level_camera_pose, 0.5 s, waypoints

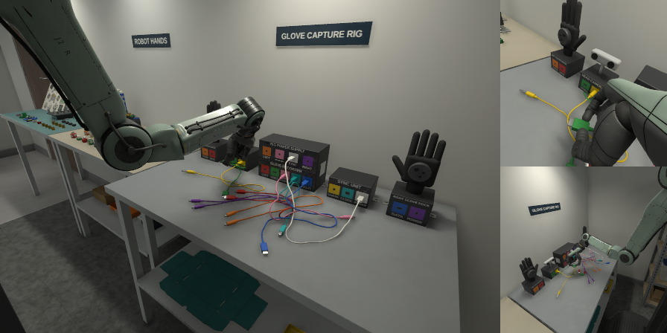R -76 367 863, -38 92 2, 24 8 97, 6, tips 23 38 129, 24 72 132, 8 54 75, -13 52 68. Base. Camera 467, 0 40 92, 100 -1 0
R481592466462592502524508597006t500500500i500500500m500500500r500500500 B500500500

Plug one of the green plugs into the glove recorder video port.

R493592467482594529582498557000t503525487i506475483r500499500
